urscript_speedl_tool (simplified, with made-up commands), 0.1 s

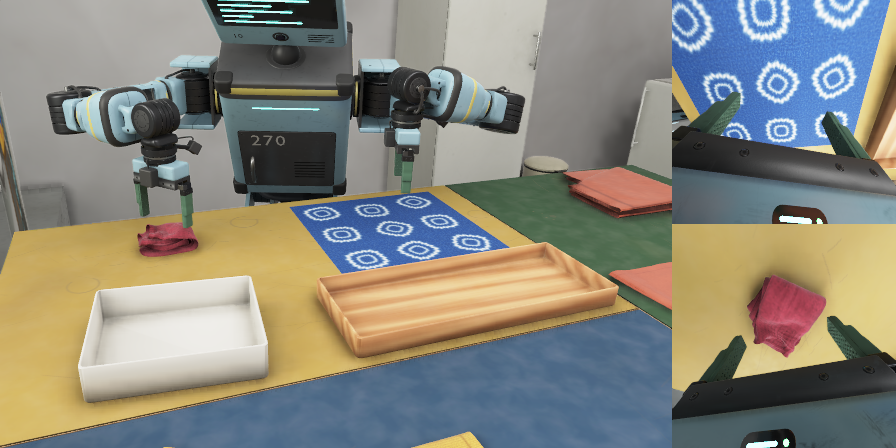R -349 474 1125, 0 100 0, 88 0 -47, 109. L 159 418 1234, 0 100 0, 3 0 -100, 110. Base. Camera 546, 1 40 92, 100 -2 0

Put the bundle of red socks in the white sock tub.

right: speedl(in_tool([0.035, 0.017, 0.002, 0.01, -0.02, 1.41]), a=5)
right: rq_move(0)
left: speedl(in_tool([0.000, 0.000, 0.000, 0.00, 0.00, 0.00]), a=5)
left: rq_move(0)
set_base([0.000, 0.000, 0.00])
